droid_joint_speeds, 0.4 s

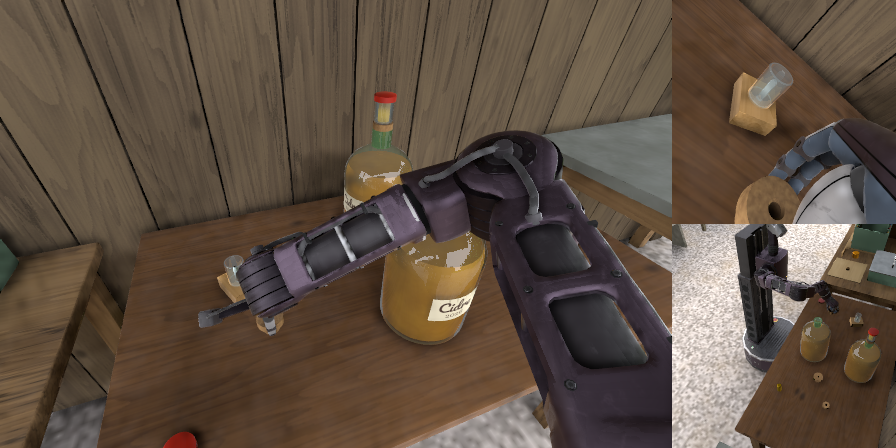R joints 105 20 -117 114 55 -68 104, 492 8 801, 0 0 -100, 100 3 0, 36, tips 13 10 105, 20 60 105, 5 59 105, -8 35 48, -18 34 44. Torso joints 509. Base. Head -13 37. Camera 136 -21 1245, 78 -19 -60, -23 -97 0

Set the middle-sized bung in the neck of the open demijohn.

[0.48, 0.56, 0.08, 0.20, 0.48, 0.14, -0.68, 0.73, 0.000, 0.000, 0.000, 0.000, 0.000, 0.000, 0.000, 0.000, 0.000, 0.000, 0.002, -0.003, -0.001, 0.002, -0.003, 0.000, 0.000, 0.000, 0.000, 0.00, 0.00]
